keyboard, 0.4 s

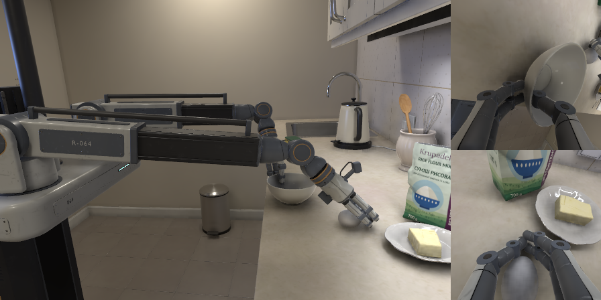R 340 375 703, 69 71 -14, -3 -17 -98, 0, tips 0 -6 145, 12 3 147, -12 3 147. L 160 354 947, 16 85 -50, 25 -53 -81, 0, tips 0 7 145, 12 -8 146, -12 -7 146. Camera 399, -1 24 97, 100 6 0

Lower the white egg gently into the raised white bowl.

R> a1 r7 z59 thumb 0 -40 1 index 0 37 1 middle 0 37 1
